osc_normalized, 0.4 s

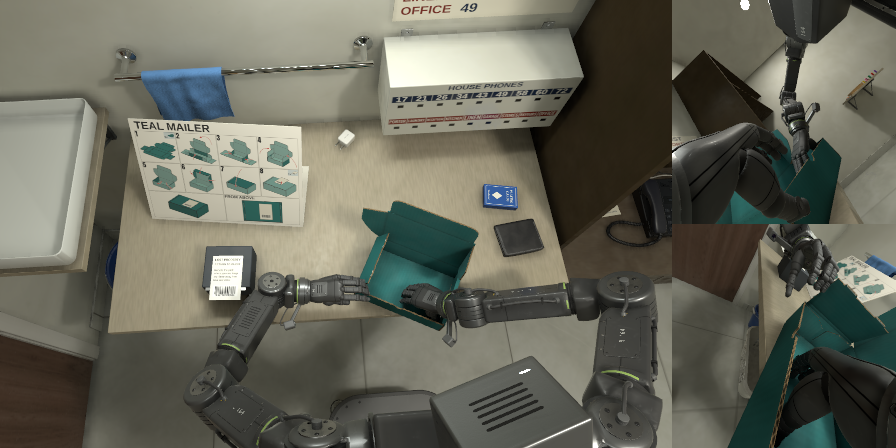R 379 -46 817, -1 -3 -100, 59 80 -3, 81, tips 12 -9 103, 18 89 104, 4 85 106, -11 90 102, -23 87 86. L 399 120 888, -5 -77 -64, 5 64 -77, 57, tips 13 -4 104, 18 -74 106, 3 -74 106, -11 -74 102, -23 -76 91. Base. Camera 110 182 2052, 39 -2 -92, -7 -100 -1

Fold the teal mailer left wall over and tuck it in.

[0.000, 0.000, 0.000, 0.000, 0.000, 0.000, -1.00, 0.000, 0.000, 0.000, 0.000, 0.000, 0.000, -0.005, 0.025, -0.003, 0.000, 0.000, 0.000, 0.000, 0.000, 0.000, 0.011, -0.084, -0.041, 0.469, -0.026, -0.006, -0.43, 0.000, 0.000, 0.000, 0.000, 0.000, 0.000, 0.000, 0.000, 0.000, 0.000, 0.000, 0.000, 0.000, 0.000, 0.000, 0.000, 0.000, 0.000]
